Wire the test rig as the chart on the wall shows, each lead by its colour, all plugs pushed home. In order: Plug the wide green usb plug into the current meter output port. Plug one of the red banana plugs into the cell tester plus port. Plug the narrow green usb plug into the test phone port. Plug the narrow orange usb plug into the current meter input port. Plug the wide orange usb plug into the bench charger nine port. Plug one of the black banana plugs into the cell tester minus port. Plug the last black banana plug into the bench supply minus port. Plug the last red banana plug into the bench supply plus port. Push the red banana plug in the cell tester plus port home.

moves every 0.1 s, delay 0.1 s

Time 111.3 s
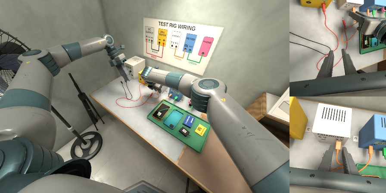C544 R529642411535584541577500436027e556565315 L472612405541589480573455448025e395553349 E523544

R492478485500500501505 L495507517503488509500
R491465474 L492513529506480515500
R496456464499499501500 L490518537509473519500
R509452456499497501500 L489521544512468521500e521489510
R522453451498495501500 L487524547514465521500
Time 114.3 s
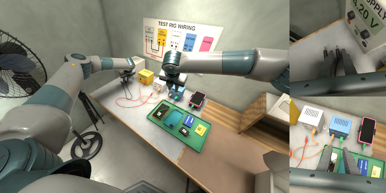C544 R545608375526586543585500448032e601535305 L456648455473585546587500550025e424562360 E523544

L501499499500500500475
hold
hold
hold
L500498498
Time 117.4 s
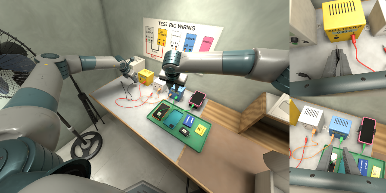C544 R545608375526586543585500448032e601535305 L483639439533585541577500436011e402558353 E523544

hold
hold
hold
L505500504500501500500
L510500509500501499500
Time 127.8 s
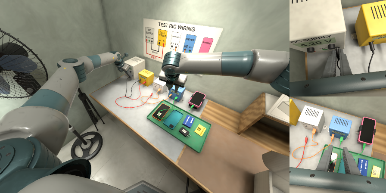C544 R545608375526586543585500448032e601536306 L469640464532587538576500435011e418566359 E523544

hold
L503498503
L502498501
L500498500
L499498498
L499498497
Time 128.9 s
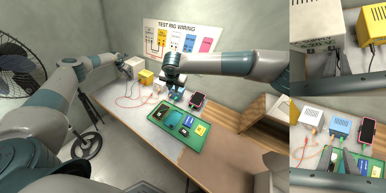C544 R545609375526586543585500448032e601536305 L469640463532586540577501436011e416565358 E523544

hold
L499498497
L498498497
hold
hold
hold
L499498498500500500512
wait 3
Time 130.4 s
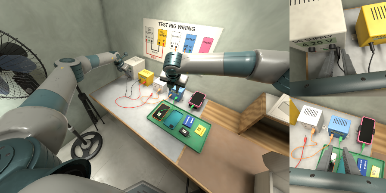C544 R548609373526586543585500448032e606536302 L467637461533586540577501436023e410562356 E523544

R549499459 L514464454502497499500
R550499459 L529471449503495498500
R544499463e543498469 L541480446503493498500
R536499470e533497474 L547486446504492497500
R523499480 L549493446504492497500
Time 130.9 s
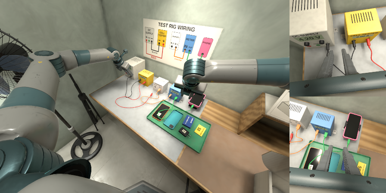C544 R565609359526586543586500448032e623535291 L474626445531584545580502441026e398553351 E523544

R513499488 L549499446504492497500
L549505446504493497500
L549510446504493496500
L549515447504493496500e519513510
L549517447505492496500e526515513
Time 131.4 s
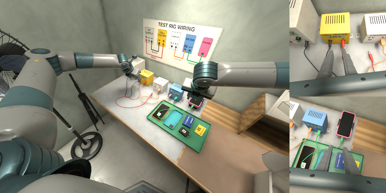C544 R569609355526586543586500448032e626535289 L490626427529581552586502448026e398553351 E523544

L548520449505492496500
L545521451505493496500
L539520458504494497500
L531516466503495497500
L521510477
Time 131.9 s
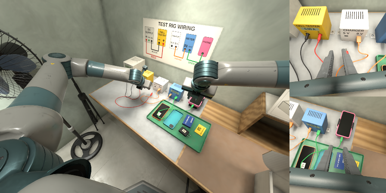C544 R569608355526586543585500448032e626534289 L507634409527576559590501457026e408559356 E523544

hold
hold
hold
hold
hold
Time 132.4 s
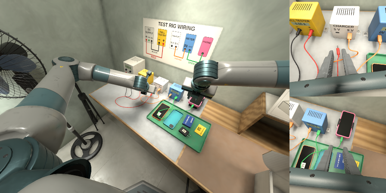C544 R569608355526586543585500448032e626534289 L512636403527575561591500460026e412563357 E523544

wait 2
L501500500
hold
L502500500
hold
L501499499
hold
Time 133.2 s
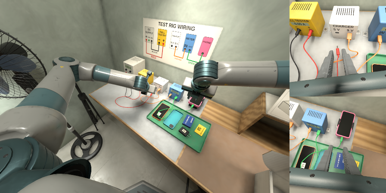C544 R569608355526586543585500448032e626534289 L513637404527575561591500460026e413563357 E523544

hold
L502509506e508503502
L505518512501500500500e512507503
L506524515e513511503
L506525514
L503523510
L502520507
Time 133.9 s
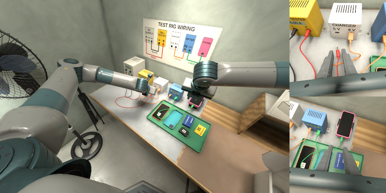C544 R569609355526586543585500448032e626534289 L514645408527574561592500460026e416567358 E523544

L501514503
hold
hold
L501500499500500500474
hold
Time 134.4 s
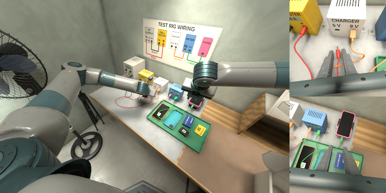C544 R569608355526586543585500448032e626534289 L515649410527574562591500460026e417570358 E523544

hold
hold
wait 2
L500485499
L498471500
L491453506500501500500e487472499
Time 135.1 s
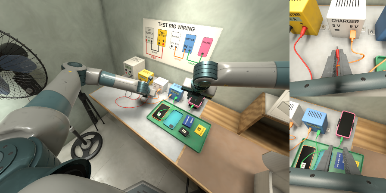C544 R569608355526586543585500448032e626534288 L515647410527574561592500460011e417569358 E523544

L482444513500502500500e479465496
Re499501501 L470442522500503500500e469462491
Re499501501 L460444528500505500500e462465487
L454447533500506500500e459468483
L451450536500506500500e461471482
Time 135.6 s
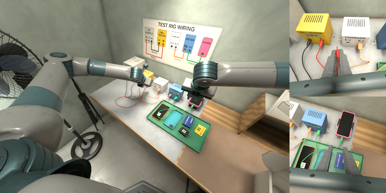C544 R569609355526586543585500448032e626534289 L506629417529574560590500456011e408558356 E523544

L449453538500506500500
L447457539500506500500
L444466541500506500500
L441475543500506500500
L440489544500506500500e481498488
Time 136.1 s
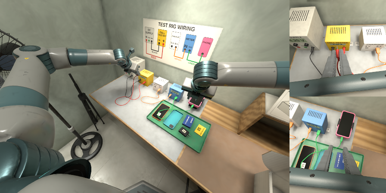C544 R569608355526586543585500448032e626534289 L484612434534575557586500449011e391548347 E523544

L439500545501506500500
L441514544501506500500
L442525542501506500500
L444533541502506500500
L446538539502506500500
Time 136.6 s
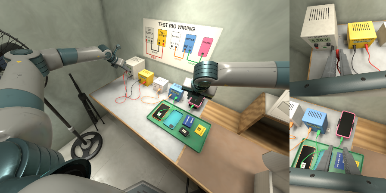C544 R569608355526586543585500448032e626534289 L464616449539575554582499442011e387550345 E523544

L451538537502506500500
L457537534501505500500
L469535530
L482533527
L495530524
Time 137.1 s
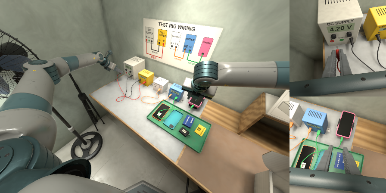C544 R569608355526586543585500448032e626534288 L447632464543574551577499437011e394564348 E523544

L505527521501500501500
L507519514
hold
hold
hold
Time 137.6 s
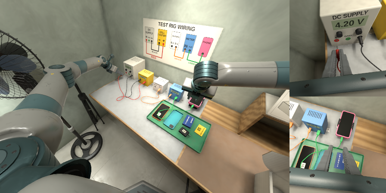C544 R569608355526586543585500448032e626534288 L448639470542574552577500437011e403570352 E523544

L501498498
hold
hold
hold
hold
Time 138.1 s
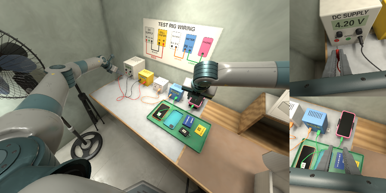C544 R569608355526586543585500448032e626534288 L448640470542574552577500437011e403570352 E523544

L501497497
hold
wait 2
L506498503
L510498508
L513498512
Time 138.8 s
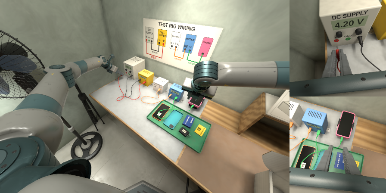C544 R569608355526586543585500448032e626534288 L448639470542574552577500437011e403570353 E523544

L513498513
L512498512
L511498510
L510498509
L511497510
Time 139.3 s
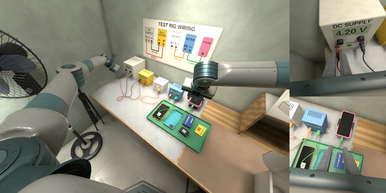C544 R569608355526586543585500448032e626534288 L452639475542575551577500436011e414572356 E523544

hold
hold
hold
L504498502502500499500
L503498500
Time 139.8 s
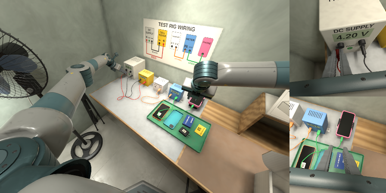C544 R569608356526586543585500448032e626534289 L454639477542575550577500436011e423573359 E523544

L501498498
L501498497
L500498496
hold
hold
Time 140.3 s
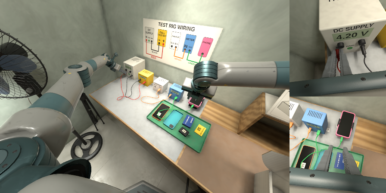C544 R569608356526586543585500448032e626534289 L453639477542575551577500436011e419573358 E523544

L501497496
hold
hold
hold
L501497497
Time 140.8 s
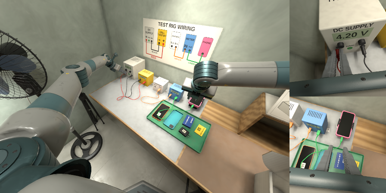C544 R569608355526586543585500448032e626534288 L453639476543574552577500436011e417573357 E523544

L502497498500500500512
hold
hold
hold
L500497496
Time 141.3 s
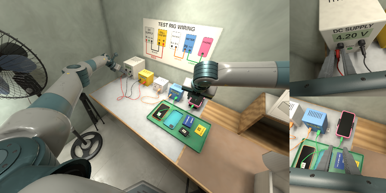C544 R569608355526586543585500448032e626534288 L454639477543574552577500436023e418573358 E523544

L496491491
L490483485
L483473477
L478465471500500500516
L475459466
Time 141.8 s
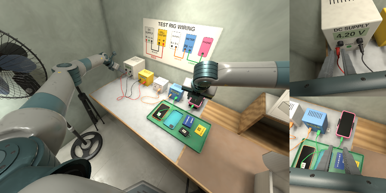C544 R569608355526586543585500448032e626534288 L451635473542574552577500436023e410570355 E523544

L474454464e447468476
L475454465
L477456467
L481462472
L485468478
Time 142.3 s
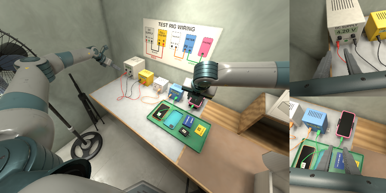C544 R569608355526586543585500448032e626534288 L441619461542574552577501437039e389558346 E523544

L490478485
hold
hold
hold
hold
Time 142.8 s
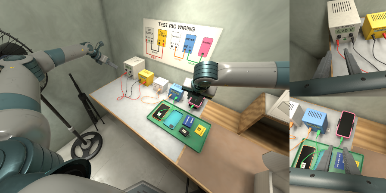C544 R569608355526586543585500448032e626534288 L438613457543574552577500436039e382555341 E523544

L510501494500500500497
L522505489499500501500
L538511483498500502500
L550515478497500503500
L560518474496500504500
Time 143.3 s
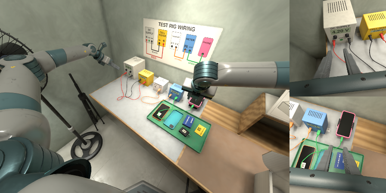C544 R569608355526586543585500448032e626534288 L444615454542575551577500436036e382554341 E523544

L565520471495500504500
Re499501501 L568521470495500504500e528495519
L569522469495501504500e533494521
L570522469495501504500e536496522
L569522469495500504500e539498522
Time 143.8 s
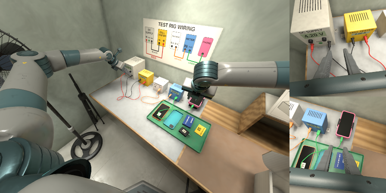C544 R569608355526586543585500448032e626534288 L468623444538581546577500436036e390552346 E523544

L566521470495500504500e543499523
L561520472496500504500
L552515477496500503500
L541511481497500502500
L526507487
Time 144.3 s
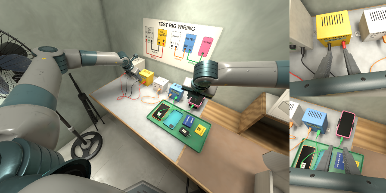C544 R569608355526586543585500448032e626534288 L491630434534585541577500436036e403551354 E523544

hold
hold
hold
hold
hold
L503506502
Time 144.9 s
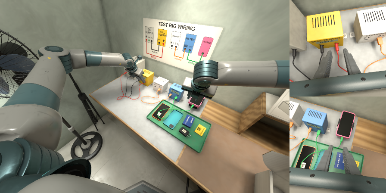C544 R569608355526586543585500448032e626534288 L496632432533586540577500436036e408551356 E523544

L505514506
L507520508
L508520509
L507519508
L507515507
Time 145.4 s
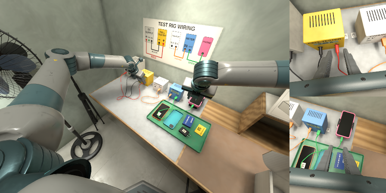C544 R569608355526586543585500448032e626534288 L498638435533586540577500436036e411554357 E523544

L504511504
hold
hold
hold
hold
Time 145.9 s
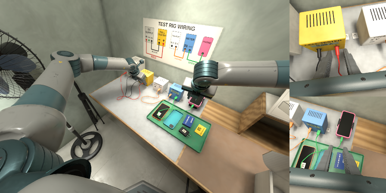C544 R569608355526586543585500448032e626534288 L499642436533586540577500436036e414557358 E523544

L501499499500500500464
hold
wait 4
L502498499
L502498500
L503498502
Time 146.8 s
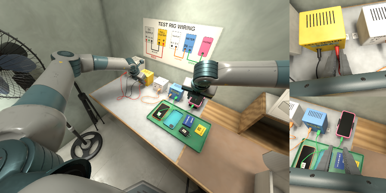C544 R569608355526586543585500448032e626534288 L499642437533586540577500436011e414557358 E523544

L504498503
hold
L504498503501500500500
hold
hold
L502498500
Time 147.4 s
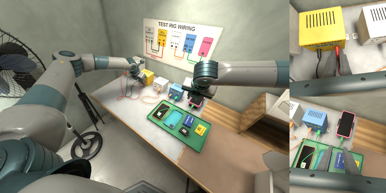C544 R569608356526586543585500448032e626534289 L500642437532586539577500436011e416557359 E523544

L500498498
L499498497
L499498496
L499498496
hold
hold
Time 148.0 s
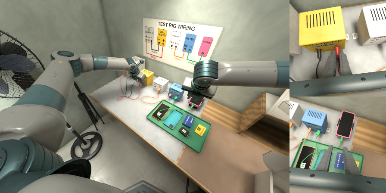C544 R569608355526587543585500448032e626534288 L499642436533586540577500437011e414557358 E523544

hold
L501498497
L502498498500501500512
hold
L501498499
hold
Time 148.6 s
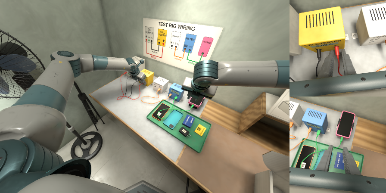C544 R569608355526586543585500448032e626534288 L499641436533586540577500436023e414557358 E523544

L500498499
L496491494
L491481489500499500512
Re500501501 L483468484e479482492
L475459483500499500503e472477489
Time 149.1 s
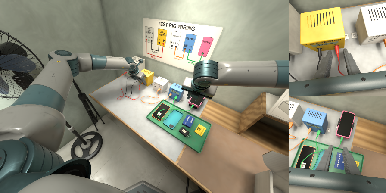C544 R569608355526586543585500448032e626534288 L498639435533586540577500436035e412556357 E523544

L466455490500498501500
L458454499499495501500
L453455507499494501500
L451455512499492501500
L452457513499493501500
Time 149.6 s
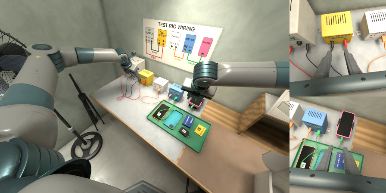C544 R569608355526586543585500448032e626534289 L482622434530586541581500441038e399548351 E523544

L455460513499493501500
L462467511499494501500
L470473509499495500500
L481482505
L489489502500498500500
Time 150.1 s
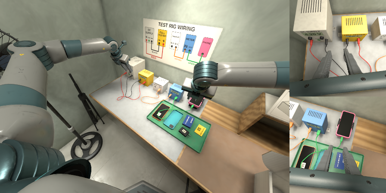C544 R569608355526586543585500448032e626534288 L468610439527587542585500447038e393544348 E523544

hold
hold
hold
hold
L501499499
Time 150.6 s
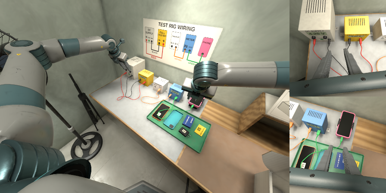C544 R569608355526586543585500448032e626534288 L467609439526587543585500448038e392544347 E523544

hold
hold
hold
hold
hold
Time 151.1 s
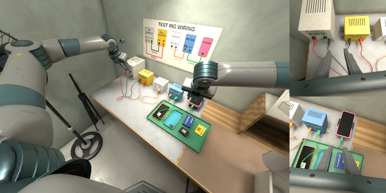C544 R569608355526586543585500448032e626534288 L467609440526587543585500448038e392544347 E523544

done
